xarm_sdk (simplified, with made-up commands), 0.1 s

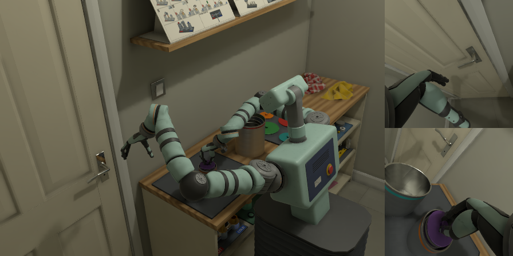R 472 82 115, 2 4 -100, 93 37 4, 8, tips 13 28 104, 20 49 106, 5 48 105. L 473 467 364, 0 0 -100, -80 -61 0, 81, tips 13 10 103, 18 -89 104, 3 -90 105. Base. Camera -514 1194 1168, 60 -62 -50, -74 -66 -6
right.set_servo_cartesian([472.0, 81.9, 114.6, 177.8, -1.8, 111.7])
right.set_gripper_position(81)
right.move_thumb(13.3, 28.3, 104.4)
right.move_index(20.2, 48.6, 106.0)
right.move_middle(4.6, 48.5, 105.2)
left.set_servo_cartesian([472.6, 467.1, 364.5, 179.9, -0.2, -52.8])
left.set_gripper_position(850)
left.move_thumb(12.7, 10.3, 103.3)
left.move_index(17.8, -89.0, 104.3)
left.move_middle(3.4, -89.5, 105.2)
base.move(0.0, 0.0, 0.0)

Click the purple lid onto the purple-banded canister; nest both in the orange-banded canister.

right.set_servo_cartesian([471.2, 81.8, 97.0, 177.7, -1.8, 111.8])
right.set_gripper_position(0)
right.move_thumb(14.6, 43.2, 99.4)
right.move_index(18.2, 39.3, 102.7)
right.move_middle(5.3, 42.1, 102.6)
left.set_servo_cartesian([472.5, 466.8, 364.5, 180.0, -0.1, -52.8])
